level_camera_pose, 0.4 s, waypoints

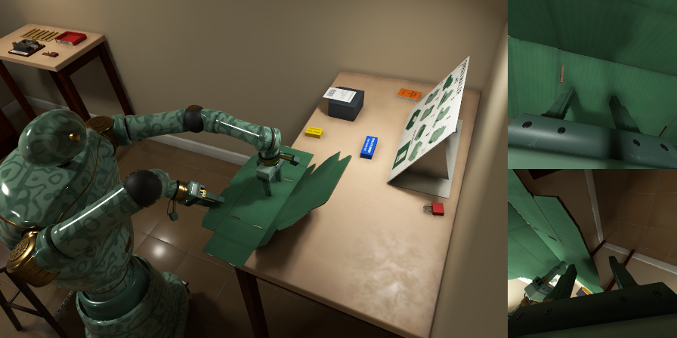R -249 981 860, 78 62 10, -61 71 35, 60. L -49 968 905, 1 100 0, -51 0 -86, 65. Base. Camera 983, -8 69 71, 99 12 0
R438745465578562510439571535060 L488742476501600500449500414065 B500500500

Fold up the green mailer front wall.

R443741463577563510438571534015 L488745476501600499449499414065 B501500500
